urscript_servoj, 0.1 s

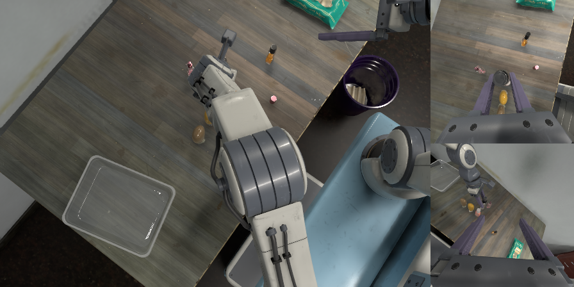R joints 59 -17 142 60 55 45, 558 -313 1181, 73 17 -67, 49 -81 32, 80. L joints -36 48 94 39 22 111, 702 -189 927, 15 -39 -91, -94 -34 -1, 33. Torso joints 758. Camera 511 107 1804, 11 -16 -98, -81 -59 0
servoj([1.0305, -0.2899, 2.4807, 1.0485, 0.9627, 0.7909]) # right
rq_move(0) # right
servoj([-0.6242, 0.8305, 1.6425, 0.6839, 0.3768, 1.9370]) # left
rq_move(150) # left
set_torso([0.758])

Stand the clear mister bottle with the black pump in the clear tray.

servoj([1.0310, -0.2908, 2.4807, 1.0480, 0.9627, 0.7914]) # right
servoj([-0.5039, 0.7520, 1.8044, 0.8307, 0.3180, 1.7814]) # left
rq_move(182) # left
